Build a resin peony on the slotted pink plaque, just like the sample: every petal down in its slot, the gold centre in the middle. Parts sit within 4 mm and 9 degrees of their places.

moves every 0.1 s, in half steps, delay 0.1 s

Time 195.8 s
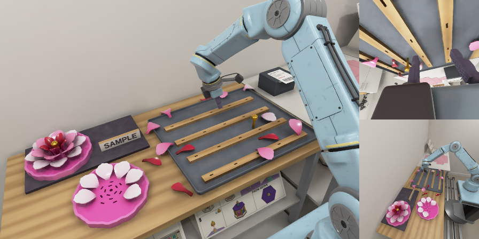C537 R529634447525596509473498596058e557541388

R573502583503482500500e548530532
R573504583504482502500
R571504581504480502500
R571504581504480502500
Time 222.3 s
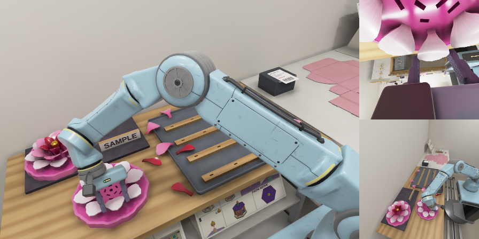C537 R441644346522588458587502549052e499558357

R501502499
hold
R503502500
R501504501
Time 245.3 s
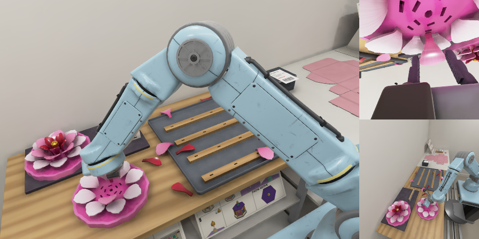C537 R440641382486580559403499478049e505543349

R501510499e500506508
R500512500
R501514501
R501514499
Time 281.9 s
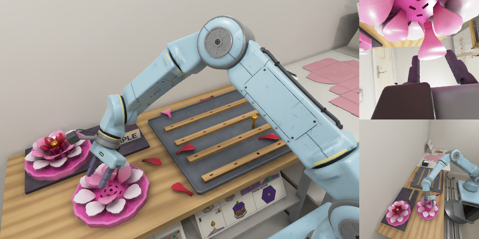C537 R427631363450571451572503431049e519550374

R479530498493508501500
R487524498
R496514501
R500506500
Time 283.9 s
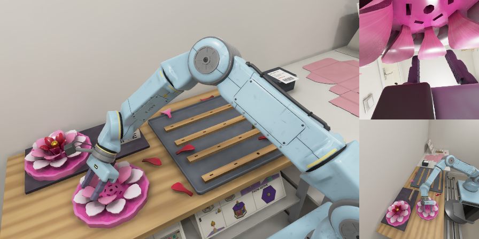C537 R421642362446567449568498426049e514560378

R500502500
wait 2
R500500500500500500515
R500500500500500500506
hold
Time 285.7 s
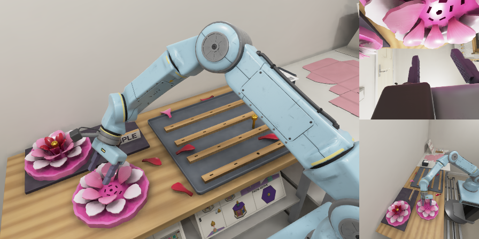C537 R427633372450575457575513435059e519551376

R532492565531480501500
R535492574530478500500
R537494580528480498503
R538496587530480500503
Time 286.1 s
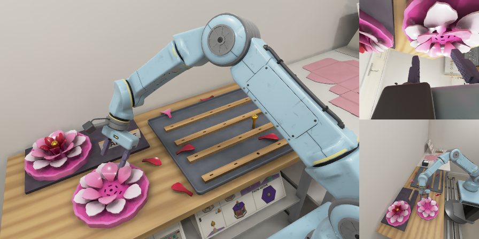C537 R434631386455583468584527452059e522548376

R541498590530478497497
R544500593529478496500
R544502595529478496500
R544502598529478496500
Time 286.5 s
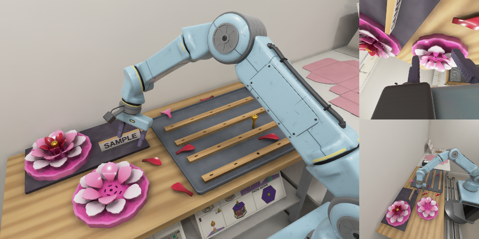C537 R443630406461590480590534473057e526548379

R544504598527478494500
R544508598527476494500e516526529
R541508593527476494500
R538510590526476493500
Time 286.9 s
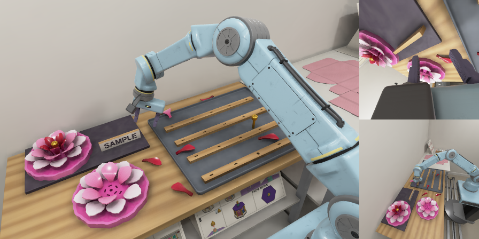C537 R453631428467594493594533497056e529552384

R537512585526476490500
R535516579526476490500
R531516572526476490500
R525518563525478488500
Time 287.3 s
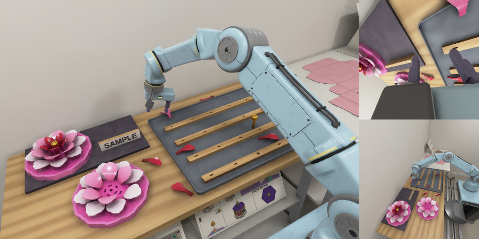C537 R462634446473596506595525521056e530559389

R520520555523478487500
R515520546522478488500
R511520536520480490500
R507522529516484491500
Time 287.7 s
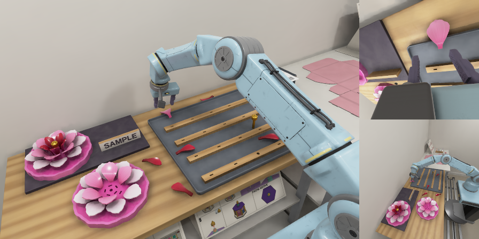C537 R466638459480596518591511541056e529565391

R505526523510490493500
R503526519506496497500
R501518510
R500510503501500499500
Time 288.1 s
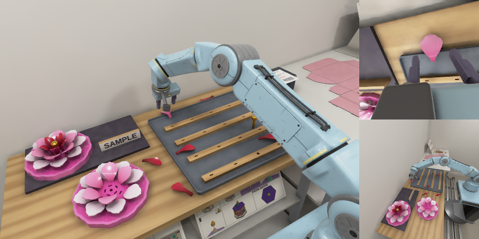C537 R468643464483595525587503549056e527569393

R499504501
hold
hold
hold
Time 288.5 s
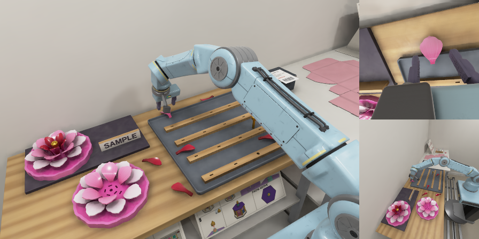C537 R468644465483595525587502549056e527570393

R498510504
R495520510503502500500
R494528511
R495528507
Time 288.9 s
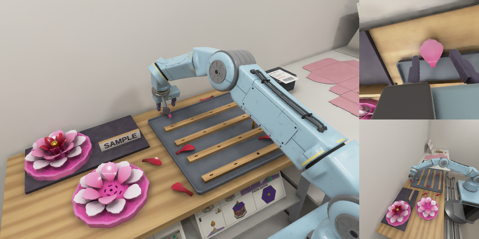C537 R467647466484595527588502548056e526573393

R498524507
R497520506
R498510504
hold
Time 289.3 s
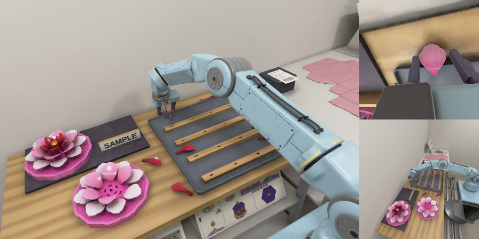C537 R466652467484595527588502548056e525578394

hold
R500500500500500500485
hold
hold
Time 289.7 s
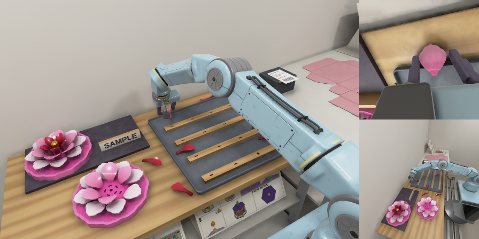C537 R467652467484595527588502548052e524578394

hold
R500498500
R500488500
R500474500500500500490
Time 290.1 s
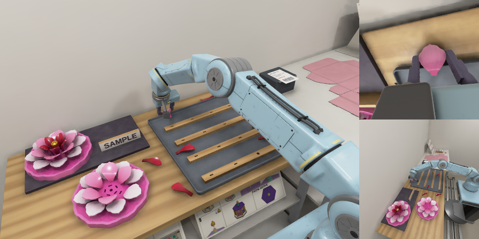C537 R466651468484595527588502548049e525577394

R500456500
R500444500
R500460500
hold
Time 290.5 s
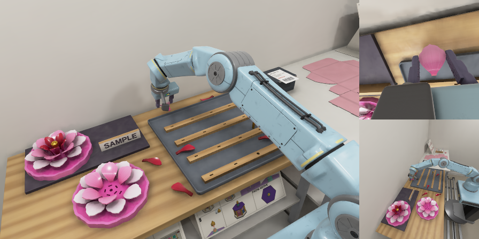C537 R467642467483595527588502548049e525574393

hold
hold
R503484497
R510468496503500503500
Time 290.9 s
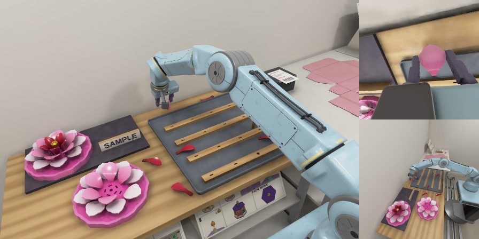C537 R467641467484595527588502548049e525572393

R526466490507502507500
R540472485509502510500
R552480477509500510500
R565490470509500513500
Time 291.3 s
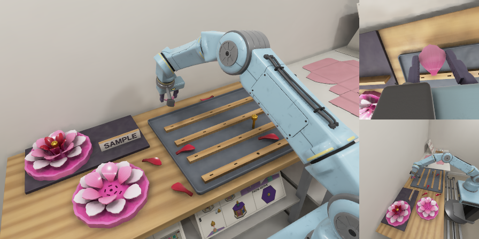C537 R473635465478592532588504548049e532561391

R577498465509502513500e570426482
R584506461509502513500
R587514459511502512500
R587522462512502513500
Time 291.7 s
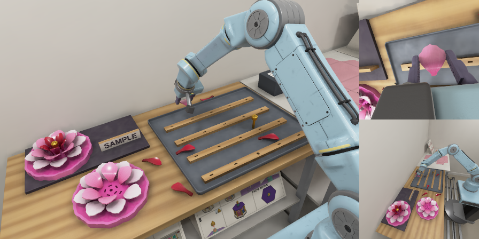C537 R490635457470587539588509547049e546544387

R579528465512500513500
R564536472511500512500
R546538480508502512500
R525536488
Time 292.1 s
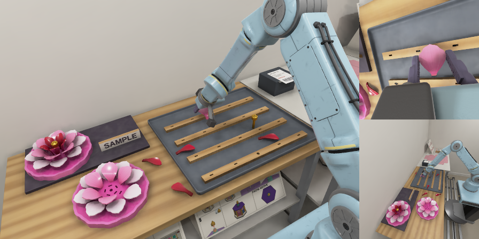C537 R506643449462579547587514547049e554538384

R510532496503500503500
R501524499
R500514500
R500506500
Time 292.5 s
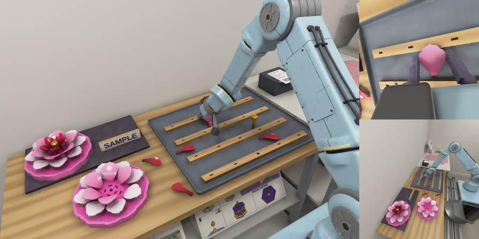C537 R508648449460578548587515547049e552540386

R500504500
R500502500
hold
hold
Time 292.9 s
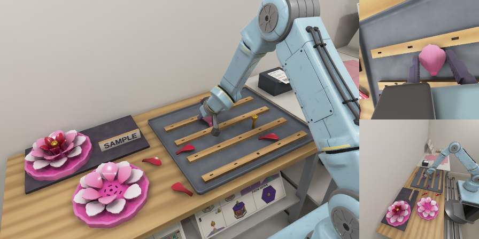C537 R508648449461578548587514548049e552541386

R500500500500500500515
R500500500500500500509
hold
R500500500
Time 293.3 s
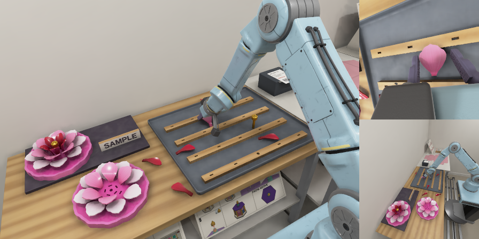C537 R508649449461578548587514548058e552541386

R499498499
R499492496
R500480494
R505468490
R506464492494500497500
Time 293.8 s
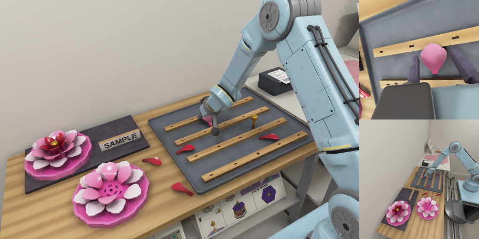C537 R508646448461578548587514548058e552539385

R501468499486498491500
R500478506479496486500
R500488508474496483500
R500496508470496482500
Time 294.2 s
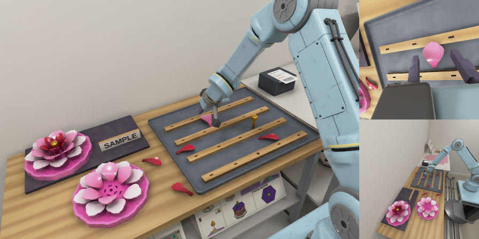C537 R508639448466586538587513547058e562537385

R497500506468496483500
R496500504467496481500
R498500504467494481500
R497500506467494481500
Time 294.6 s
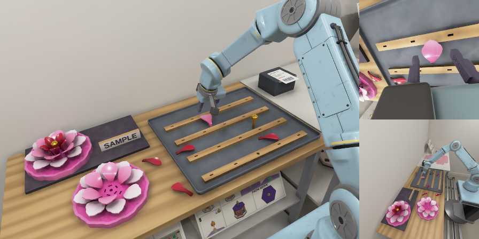C537 R508639449476595519588513547058e564542390

R497500506467496481500
R496502504467496481500
R497502506467494481500
R500502506467494481503
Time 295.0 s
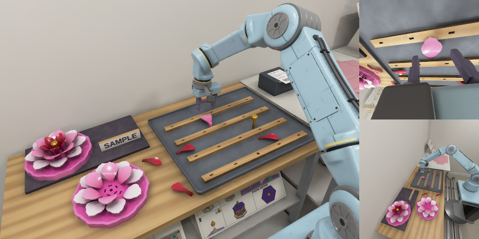C537 R507639450489599494587512547058e558552396

R498502504467496481503
R497502506468496483503
R495504507472496485496
R497508506478498488500
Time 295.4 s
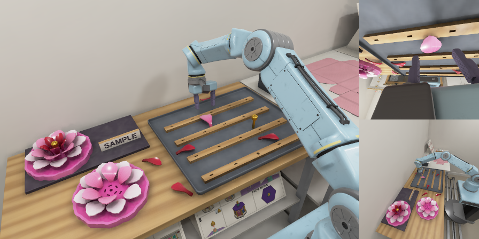C537 R507639452503595470587512547061e547567401

R496514504483498491500
R497514500489498494500
R500514497
R502508496
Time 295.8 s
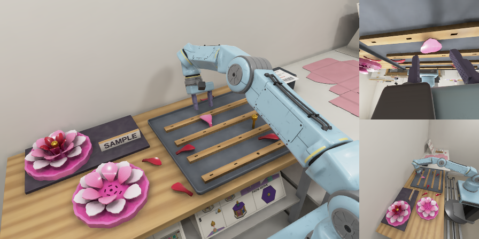C537 R506641453510590458587512547057e539583403

hold
hold
R503516494504502502500
R506532489507504502500
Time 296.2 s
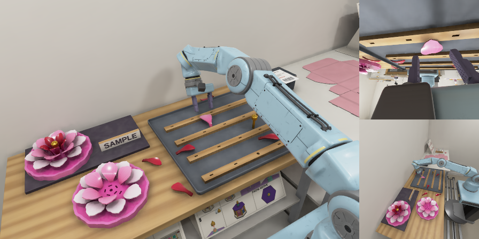C537 R506642452510590458587512547057e539583403

R505534485506502503500
R502530487
R502522490
R503516494
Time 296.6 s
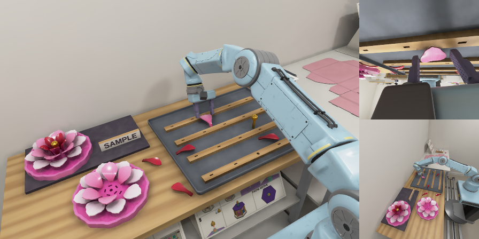C537 R507649449508592461588512546057e543578403

R503510497
Re507504505
hold
hold
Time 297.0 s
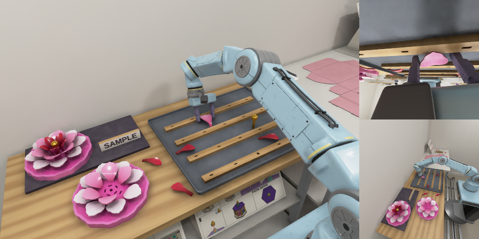C537 R507651448508592461588512546057e544578404

hold
R500500500500500500484
hold
hold
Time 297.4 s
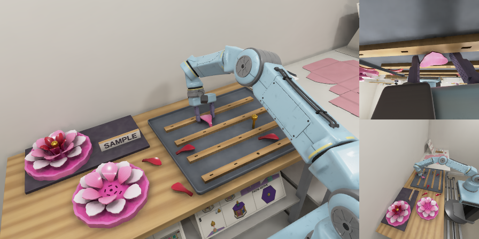C537 R508651449508592461588512546050e545578404

hold
hold
hold
R500494500
R500482500
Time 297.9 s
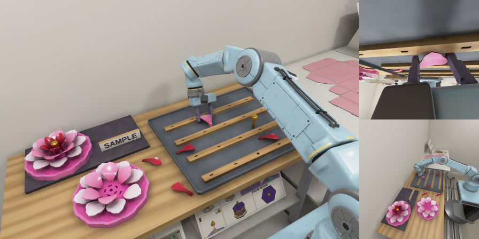C537 R508651449508592461588512546049e545578404

R500464500
R500446500
R500450500
R500476500
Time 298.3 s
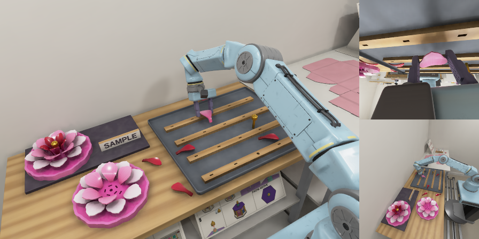C537 R507644449508592461588512546049e545574403

hold
hold
hold
R497488497500504497500
